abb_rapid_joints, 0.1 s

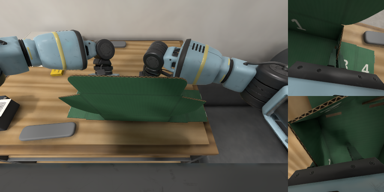R joints 104 16 -87 84 76 -80 -23, 540 -11 830, 6 14 -99, -100 0 -6, 66. L joints 119 24 -111 77 123 -95 47, 457 155 853, -60 2 -80, 2 100 1, 3. Torso joints 397. Base. Head 0 55. Camera 188 0 1290, 58 0 -82, 0 -100 0
T_ROB_R: MoveAbsJ [103.7,15.7,-86.5,83.7,76.5,-79.6,-22.6], vmax, fine, tool0;
T_ROB_R: g_MoveTo 65.8;
T_ROB_L: MoveAbsJ [118.5,23.8,-111.4,77.1,123.3,-94.8,47.1], vmax, fine, tool0;
T_ROB_L: g_MoveTo 3.0;
Set_torso [397.0];
Set_base [0.0,0.0,0.0];
Set_head [0.0,55.0];

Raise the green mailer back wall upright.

T_ROB_R: MoveAbsJ [102.9,16.0,-87.3,84.6,74.9,-78.2,-21.7], vmax, fine, tool0;
T_ROB_R: g_MoveTo 66.2;
T_ROB_L: MoveAbsJ [118.4,23.8,-111.2,76.7,123.1,-93.8,47.4], vmax, fine, tool0;
T_ROB_L: g_MoveTo 0.0;
Set_head [-0.2,55.0];
